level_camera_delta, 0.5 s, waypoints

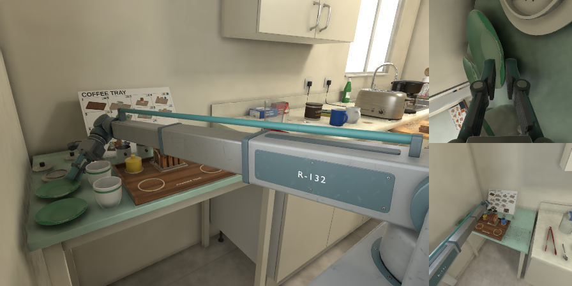R -464 373 716, -21 56 -80, 14 83 54, 12. Base. Camera 398, 0 33 95, 100 -1 0

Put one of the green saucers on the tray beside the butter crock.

R500494500500500500488 B500500500
